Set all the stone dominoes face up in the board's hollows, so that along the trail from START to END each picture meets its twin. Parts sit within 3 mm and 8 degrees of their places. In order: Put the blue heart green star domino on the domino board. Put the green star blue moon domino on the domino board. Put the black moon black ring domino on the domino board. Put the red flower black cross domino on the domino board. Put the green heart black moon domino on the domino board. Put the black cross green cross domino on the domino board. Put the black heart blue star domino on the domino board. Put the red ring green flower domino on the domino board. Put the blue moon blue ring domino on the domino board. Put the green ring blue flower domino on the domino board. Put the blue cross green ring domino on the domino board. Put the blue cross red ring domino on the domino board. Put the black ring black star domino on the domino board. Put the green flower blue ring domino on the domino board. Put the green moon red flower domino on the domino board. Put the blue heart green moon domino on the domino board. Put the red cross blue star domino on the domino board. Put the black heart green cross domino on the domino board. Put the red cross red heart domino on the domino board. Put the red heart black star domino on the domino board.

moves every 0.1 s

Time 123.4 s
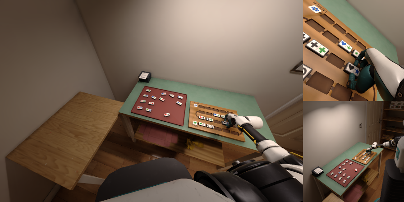C548 R641678350496600498527503596013t518527607i518566608m506545563r490543556l478541551e606596260

R499504499
R498503500
hold
R498499499
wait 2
Rt500503499i501496499
R498498499t500500501i500499500
R498497499t500498500i500502500
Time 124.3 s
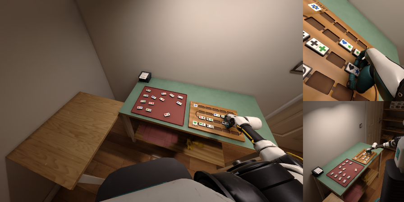C548 R641680350496600498527503596013t518527607i518566608m506545563r490543556l478541551e605598261

R499496499t499496500i499504500
R499492499
R498486500t500498500i500503500m500500502r500499501l500499501
R492480503500501500500t500499500i500503500m500499506r500500503l500499504
R482477506500502500500i500502499m500498507r500499504l500499503
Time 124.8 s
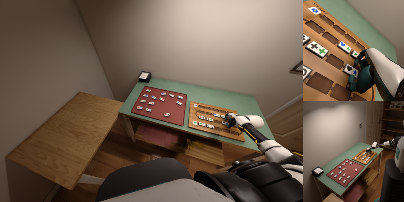C548 R640676350496600498527503596019t517523607i517570608m506544564r490542557l478541552e608594259

R466480512500505500500m500499507r500497504l501499506
R452485517500507499500m500500505r500498505
R443491522501508499500r500499505l501499504
R438496524501509498500
R437501525501509498500m500500501r500500502l500500501
